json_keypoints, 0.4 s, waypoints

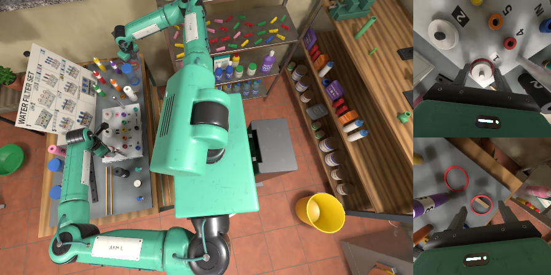R 452 -682 945, 15 -9 -98, -62 -78 -2, 75. L 545 -147 953, -1 0 -100, -69 73 1, 58. Base. Camera 65 118 1836, -1 -31 -95, -100 8 -1
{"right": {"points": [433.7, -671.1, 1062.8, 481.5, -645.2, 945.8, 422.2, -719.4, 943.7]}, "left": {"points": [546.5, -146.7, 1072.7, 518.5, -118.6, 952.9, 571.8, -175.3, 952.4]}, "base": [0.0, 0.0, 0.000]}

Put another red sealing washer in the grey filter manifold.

{"right": {"points": [434.0, -670.0, 1047.2, 481.9, -642.9, 930.5, 422.6, -717.1, 927.5]}, "left": {"points": [546.4, -146.5, 1071.3, 520.1, -120.3, 951.5, 570.1, -173.4, 951.1]}, "base": [0.0, -0.2, 0.000]}
